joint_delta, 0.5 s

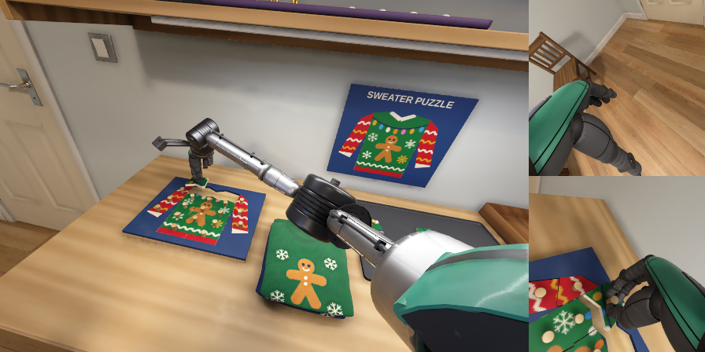R joints 74 22 -50 53 33 -67 35, 735 -228 77, -1 0 -100, 98 -22 -1, 5, tips 15 36 124, 24 56 125, 6 55 126, -10 41 62, -22 40 56. L joints -16 35 65 132 54 -99 8, 300 521 166, 1 -1 -100, -91 -41 0, 96, tips 15 12 123, 21 -106 124, 4 -106 125, -13 -107 122, -28 -104 102. Torso joints 226. Base. Head -34 27. Camera 142 -51 495, 66 -50 -56, -55 -83 8

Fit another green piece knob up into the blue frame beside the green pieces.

R491495498487493521505495t500505499i500498499m500498499r500499501l500500500 L500500500499500500500500 B500500500
